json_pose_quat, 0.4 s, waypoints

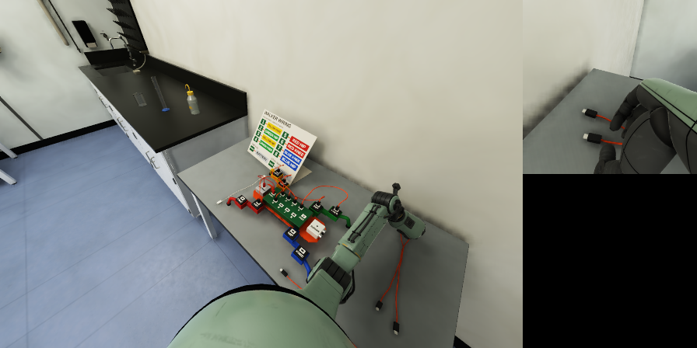R 511 -619 38, 39 -31 -87, -67 -74 -3, 12, tips 22 34 129, 23 78 130, 8 53 89, -13 48 79. Base. Head 0 44. Camera 113 -1 736, 72 0 -69, 0 -100 0
{"arm": {"position": [0.511, -0.619, 0.038], "rotation": [0.079, 0.901, -0.348, 0.247], "gripper": 0.012, "thumb": [0.022, 0.034, 0.129], "index": [0.023, 0.078, 0.130], "middle": [0.008, 0.053, 0.089], "ring": [-0.013, 0.048, 0.079]}, "base": [0.000, 0.000, 0.000], "head": [0.000, 0.767]}

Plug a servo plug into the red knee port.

{"arm": {"position": [0.521, -0.647, 0.011], "rotation": [0.081, 0.902, -0.344, 0.247], "gripper": 0.013, "index": [0.023, 0.078, 0.131], "middle": [0.008, 0.052, 0.089]}}
